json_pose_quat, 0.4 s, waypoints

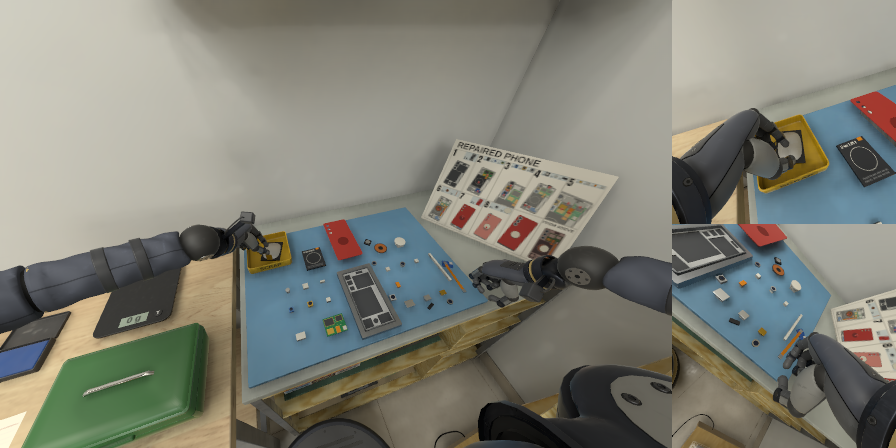R 321 -458 940, -13 -3 -99, 97 20 -13, 4, tips 18 33 106, 18 61 108, 6 43 74, -10 40 66, -21 39 59. L 608 76 958, 3 -47 -88, -100 -7 0, 6, tips 15 -32 125, 16 -62 126, 7 -44 74, -10 -40 66, -21 -39 59. Base. Camera 131 -20 1459, 71 -18 -68, -24 -97 0
{"right": {"position": [0.321, -0.458, 0.940], "rotation": [0.043, -0.629, -0.775, 0.052], "gripper": 0.004, "thumb": [0.018, 0.033, 0.106], "index": [0.018, 0.061, 0.108], "middle": [0.006, 0.043, 0.074], "ring": [-0.010, 0.040, 0.066], "little": [-0.021, 0.039, 0.059]}, "left": {"position": [0.608, 0.076, 0.958], "rotation": [0.165, 0.710, -0.661, 0.177], "gripper": 0.006, "thumb": [0.015, -0.032, 0.125], "index": [0.016, -0.062, 0.126], "middle": [0.007, -0.044, 0.074], "ring": [-0.010, -0.040, 0.066], "little": [-0.021, -0.039, 0.059]}, "base": [0.000, 0.000, 0.000]}

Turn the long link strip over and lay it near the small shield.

{"right": {"position": [0.344, -0.455, 0.940], "rotation": [0.012, -0.419, -0.908, 0.027], "gripper": 0.003, "index": [0.017, 0.060, 0.108], "middle": [0.006, 0.043, 0.075]}, "left": {"gripper": 0.005, "index": [0.016, -0.061, 0.125], "middle": [0.007, -0.044, 0.075]}}
